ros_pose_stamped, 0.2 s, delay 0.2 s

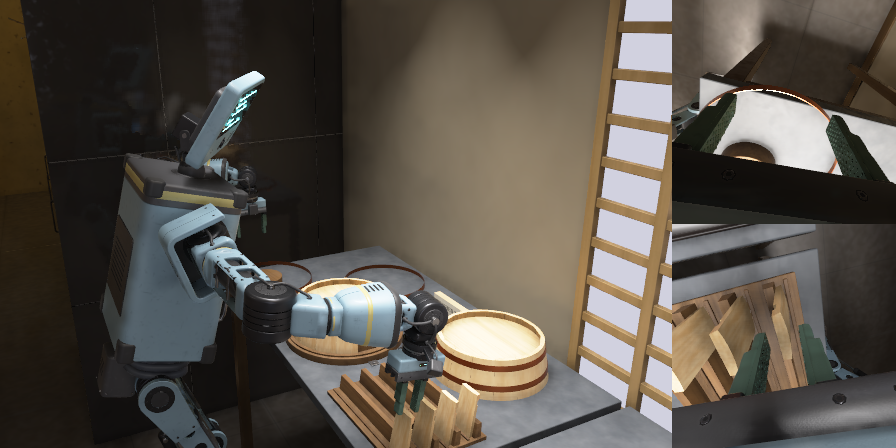R 303 -663 122, -18 0 -98, -98 -2 18, 30. L 371 500 131, 0 -2 -100, 100 2 0, 88. Base. Camera -301 -1572 884, 42 85 -32, 89 -45 -1
right_pose: {position: {x: 0.3027, y: -0.6627, z: 0.1222}, orientation: {x: 0.710, y: -0.699, z: -0.065, w: 0.062}}
right_gripper: {position: 0.0295}
left_pose: {position: {x: 0.3714, y: 0.5002, z: 0.1308}, orientation: {x: 0.700, y: 0.714, z: -0.007, w: 0.005}}
left_gripper: {position: 0.0882}
base: {forward: 0.0000, left: 0.0000, turn_left: 0.000}

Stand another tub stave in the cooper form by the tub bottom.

right_pose: {position: {x: 0.3010, y: -0.6620, z: 0.1094}, orientation: {x: 0.710, y: -0.699, z: -0.065, w: 0.061}}
right_gripper: {position: 0.0000}
left_pose: {position: {x: 0.3715, y: 0.5001, z: 0.1309}, orientation: {x: 0.701, y: 0.714, z: -0.007, w: 0.005}}
base: {forward: 0.0001, left: 0.0000, turn_left: 0.000}
